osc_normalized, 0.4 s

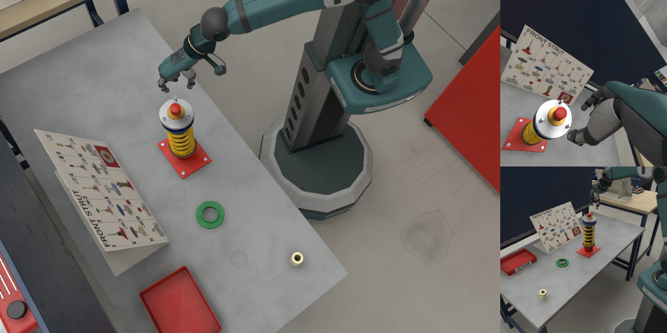R -15 -609 368, 0 0 -100, -15 -99 0, 30, tips 15 15 125, 15 78 126, 6 43 74. Base. Camera 643 -714 1372, -34 19 -92, 36 93 6

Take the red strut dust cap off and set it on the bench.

[0.000, 0.000, 0.000, 0.000, 0.000, 0.000, 0.37, 0.000, 0.000, 0.000, 0.000, 0.000, 0.000, 0.000, 0.000, 0.000, -0.001, 0.000, 0.018]
